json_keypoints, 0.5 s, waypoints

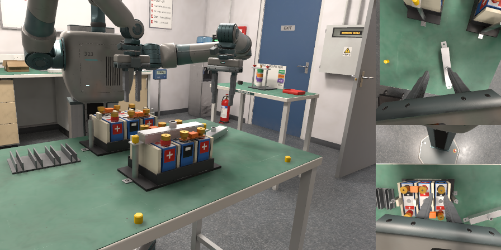R 329 68 164, 1 0 -100, -8 100 0, 34. L 486 385 169, 0 0 -100, -85 -53 0, 60. Base. Camera 1440 -287 378, -85 46 -26, 47 88 5
{"right": {"points": [327.9, 67.7, 284.1, 330.9, 40.9, 164.1, 326.8, 95.2, 164.2]}, "left": {"points": [485.5, 384.6, 288.8, 451.5, 363.7, 168.7, 519.5, 406.6, 168.9]}, "base": [0.0, 0.0, 0.000]}

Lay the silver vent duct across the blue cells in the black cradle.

{"right": {"points": [460.1, 23.6, 299.8, 475.9, -2.9, 180.4, 468.7, 54.1, 180.6]}, "left": {"points": [431.9, 391.5, 197.6, 397.7, 370.3, 77.6, 465.6, 413.3, 77.6]}, "base": [0.2, -0.6, 0.000]}
